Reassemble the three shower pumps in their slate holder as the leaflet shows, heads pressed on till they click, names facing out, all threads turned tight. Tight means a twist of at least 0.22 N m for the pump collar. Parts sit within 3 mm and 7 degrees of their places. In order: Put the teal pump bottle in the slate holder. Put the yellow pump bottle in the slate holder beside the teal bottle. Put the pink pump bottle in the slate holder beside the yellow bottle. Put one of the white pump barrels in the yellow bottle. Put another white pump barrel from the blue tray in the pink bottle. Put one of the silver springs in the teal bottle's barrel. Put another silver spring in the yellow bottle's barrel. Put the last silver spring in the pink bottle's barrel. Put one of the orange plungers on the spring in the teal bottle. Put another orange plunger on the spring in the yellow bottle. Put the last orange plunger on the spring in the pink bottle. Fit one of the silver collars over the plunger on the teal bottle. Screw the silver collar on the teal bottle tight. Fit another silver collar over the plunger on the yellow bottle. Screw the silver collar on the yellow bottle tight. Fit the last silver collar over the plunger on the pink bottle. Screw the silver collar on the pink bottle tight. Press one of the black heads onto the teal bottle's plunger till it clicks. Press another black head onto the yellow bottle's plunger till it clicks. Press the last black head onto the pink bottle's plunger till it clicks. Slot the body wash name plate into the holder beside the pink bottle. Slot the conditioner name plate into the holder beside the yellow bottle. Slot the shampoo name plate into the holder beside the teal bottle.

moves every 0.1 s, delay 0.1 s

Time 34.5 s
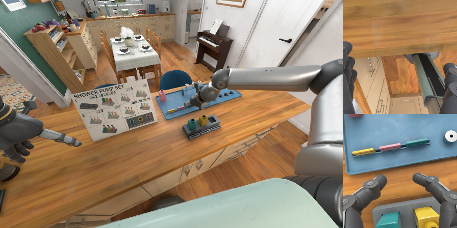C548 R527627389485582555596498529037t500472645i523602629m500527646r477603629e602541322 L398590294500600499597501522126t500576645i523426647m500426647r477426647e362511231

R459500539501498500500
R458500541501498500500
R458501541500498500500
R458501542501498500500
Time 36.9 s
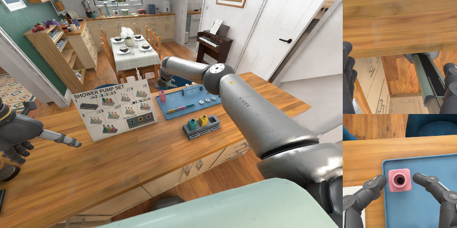C548 R479629436481582554593497537037t500472645i523602629m500527646r477603629e535552336 L398590294500600499597500522126t500576645i523426647m500426647r477426647e362512230

R502513497
R502516497501500499500t500502500m500499500
R502515498t500505500m500496500
R501509498500500500500t500508500m500492500
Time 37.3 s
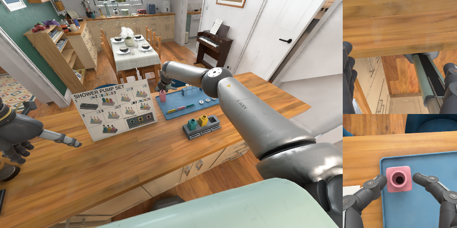C548 R480635436482582555593496537036t500472645i523602629m500526646r477603629e535555336 L398590294500600499597500522126t500576645i523426647m500426647r477426647e362512230

R502504498t500510500m500490500
Rt500503500m500498500
Rt500503499i500498502m500495499r500499501
Rt500506497i500496504m500490496r500496504
Rt500508497i500494505m500487495r500492506
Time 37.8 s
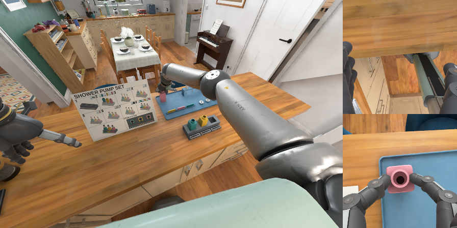C548 R479637436482582555593496537024t500479645i523602629m500521647r477602629e534557336 L398590294500600499597500522126t500576645i523426647m500426647r477426647e362512230

Ri500494505m500489496r500493506
Rt500508497i500494505m500488496r500494505
Rt500508498i500493505r500493505
Ri500493505r500494504
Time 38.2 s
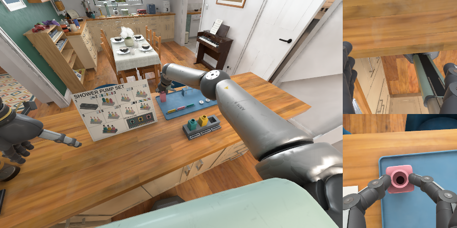C548 R480637436482582555593496537022t500479644i523596635m500519646r477595636e534557336 L398590294500600499597500522126t500576645i523426647m500426647r477426647e362512230

Ri500494504
Ri500494504r500496503
R503498498i500495503r500495503
Rr500497502
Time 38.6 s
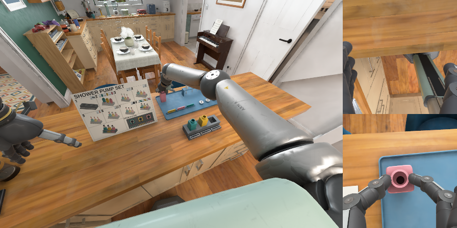C548 R480637436482582555593496537022t500479645i523588640m500519646r477589640e534557336 L398590294500600499597500522126t500576645i523426647m500426647r477426647e362512230

Rr500500499
Ri500498501r500499500
hold
R501496498i500498501r500495502
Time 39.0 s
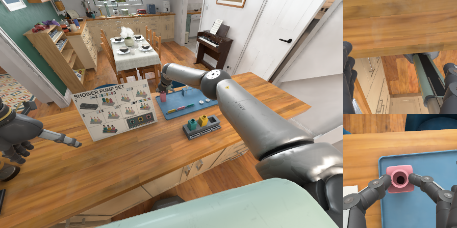C548 R480637436482582555593496537022t500479645i523584643m500519646r477585642e534557336 L398590294500600499597500522126t500576645i523426647m500426647r477426647e362512230

R502490498
R507482494i500498501r500495502
R517475488r500496502
R530474480
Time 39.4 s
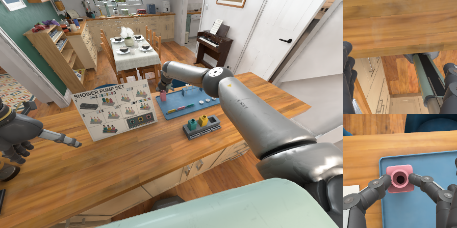C548 R481633435482582555593496537022t500479645i523582643m500519646r477580644e537554337 L398590294500600499597500522126t500576645i523426647m500426647r477426647e362512230

R541480472
R547484466
R550486465
R550486465
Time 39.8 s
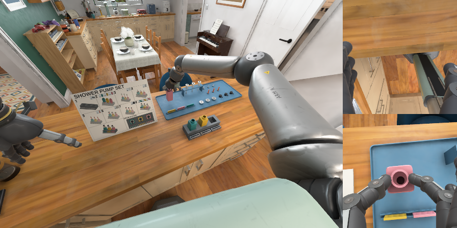C548 R496625424482582555593496536022t500479645i523582644m500519646r477577645e563543337 L398590294500600499597500522126t500576645i523426647m500426647r477426647e362512230

R550487465
R550487465
R551487464
R551487464
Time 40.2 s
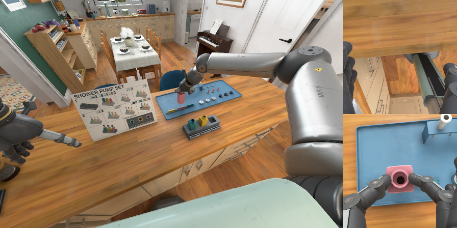C548 R517619410482582555593496537022t500479645i523582644m500519646r477577645e589538329 L398590294500600499597500522126t500576645i523426647m500426647r477426647e362512230

R551487465
R551487465
R550486466
R549487466
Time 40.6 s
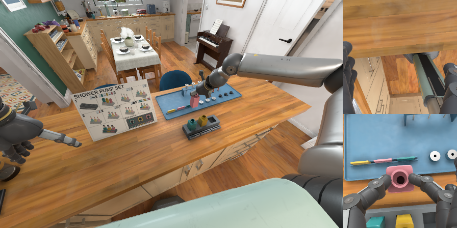C548 R538614395482582555593496537022t500479645i523582644m500519646r477577645e611538314 L398590294500600499597500522126t500576645i523426647m500426647r477426647e362512231

R550490465
R545498468500500500500
R537509474
R526520482
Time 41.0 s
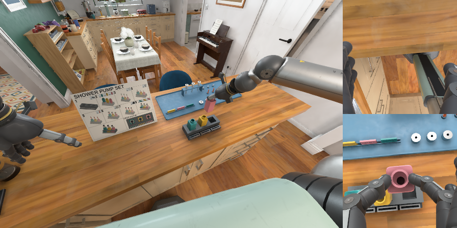C548 R559610381481581555593497537022t500479645i523582644m500519646r477577645e629545294 L397590294500600499597500522126t500576645i523426647m500426647r477426647e362512231

R515529490
R507529495
R502522498
R501513498
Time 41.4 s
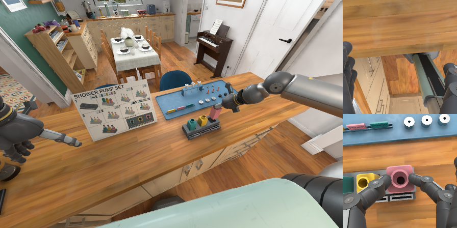C548 R566621376481582554593497537022t500479645i523582644m500519646r477577645e633551285 L397590295500600499597501522126t500576645i523426647m500426647r477426647e361512231

R500504498
R500500498
hold
hold
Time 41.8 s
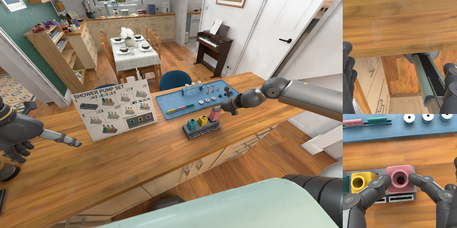C548 R566625375481582555593497537022t500479645i523582644m500519646r477577645e633552285 L397590294500600499597501522126t500576645i523426647m500426647r477426647e362512231

hold
hold
R498499499
R498499499
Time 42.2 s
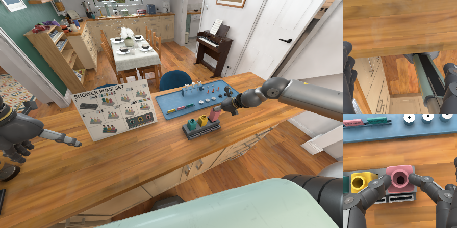C548 R566625375481582554593497537022t500479645i523582644m500519646r477577645e633552285 L397590295500600499597501522126t500576645i523426647m500426647r477426647e362512231

hold
hold
R499503499
R498508499
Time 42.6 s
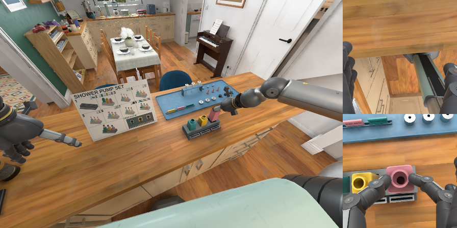C548 R566625376481582554593497537022t500479645i523582644m500519646r477577645e633552286 L397590295500600499597501522126t500576645i523426647m500426647r477426647e362512231

R499509499
R500508499
R500505498
hold
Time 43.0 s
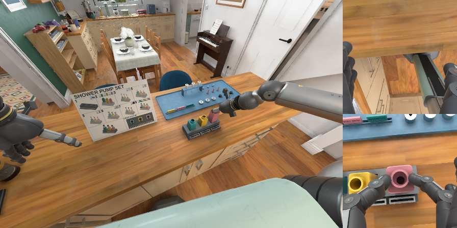C548 R566629376481582554593497537022t500479645i523582644m500519646r477577645e632552287 L397590295500600499597501522126t500576645i523426647m500426647r477426647e362512231

hold
hold
R499505499
R499511500
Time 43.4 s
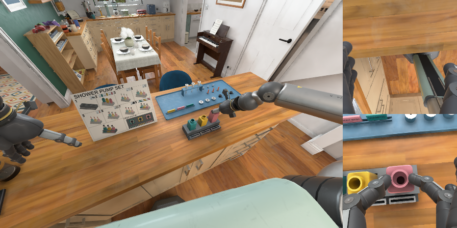C548 R566629375481582554593497537022t500479645i523582644m500519646r477577645e632552287 L397590295500600499597501522126t500576645i523426647m500426647r477426647e362512231

R500514500
R501513499t500506498i500499500m500492498e497499505
R501508498t500502499m500497499
R500501499t500499500i500501500m500500499
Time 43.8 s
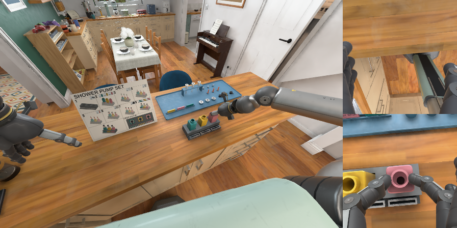C548 R566635376481582554593497537022t500479645i523581644m500519646r477577645e632552288 L397590295500600499597501522126t500576645i523426647m500426647r477426647e362512231

Ri500501500m500501500
Rt500499500
Rt500499500m500501500
Rt500497500m500503500
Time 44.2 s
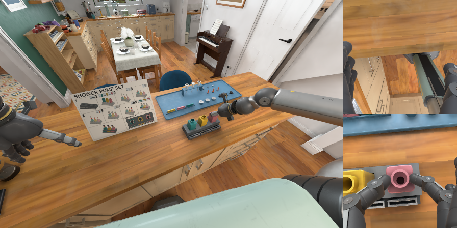C548 R566635376481582555593497537025t500478645i523582644m500521646r477577645e632552288 L397589295500600499597501522126t500576645i523426647m500426647r477426647e362511231

Rt500493500i500507496m500506500r500508496
Rt500494500i500511493r500514492
Ri500511493r500514492
Ri500510493r500513491
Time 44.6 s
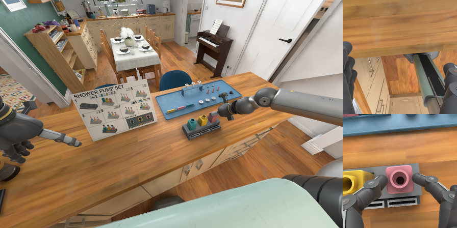C548 R566636376481582554593497537036t500472645i523589640m500526646r477587640e632552288 L397589295500600499597501522126t500576645i523426647m500426647r477426647e362511231

Ri500510492r500511492
Ri500509493r500509494
hold
Rr500504497
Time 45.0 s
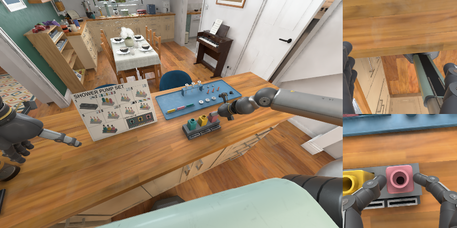C548 R566635376481582554593497537038t500471645i523601631m500527646r477600631e632552288 L397589295500600499597501522126t500576645i523426647m500426647r477426647e362511231

R500498499
R500495499
R500489499
R500480498
R499471499
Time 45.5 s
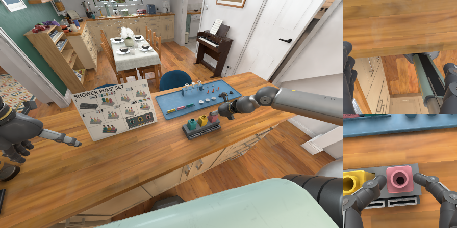C548 R566634376481582554593497537038t500471645i523602630m500527646r477603629e632552287 L397589295500600499597501522126t500576645i523426647m500426647r477426647e362511231

R499462499
R499456499
R500459499
R500466499
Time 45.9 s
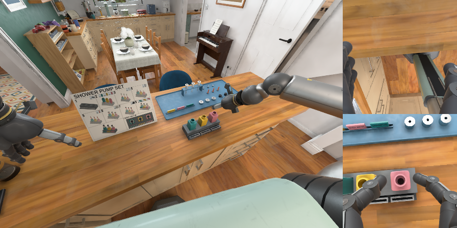C548 R565618376481582555593497537038t500471645i523602630m500527646r477603629e633550286 L397589295500600499597501522126t500576645i523426647m500426647r477426647e362511231

R499477499
R499486499
R500493499
hold
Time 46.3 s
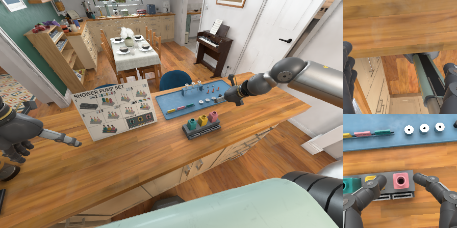C548 R565608376481582555593497537038t500471645i523602630m500527646r477603629e633548286 L397589295500600499597501522126t500576645i523426647m500426647r477426647e362511231

hold
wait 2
B500498501
B499493504
B497485509
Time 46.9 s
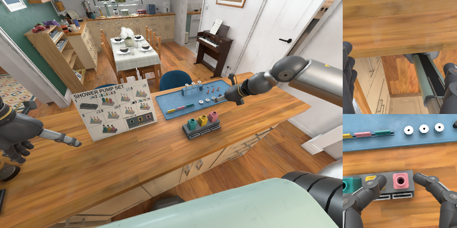C548 R565607376481582555593497537038t500471645i523602630m500527646r477603629e633548286 L397590295500600499597501522126t500576645i523426647m500426647r477426647e362511231

B495477514
B494469518
B493462522
B492455526
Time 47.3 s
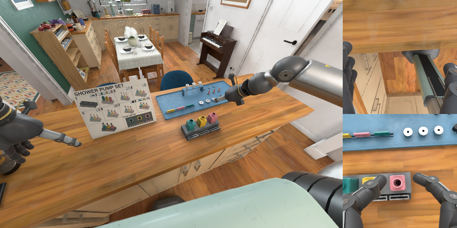C548 R566607376482582555593496537038t500471645i523602630m500527646r477603629e634548286 L398590294500600499597500522126t500576645i523426647m500426647r477426647e363511231

B491449530
B491445532
B490441535
B489436537
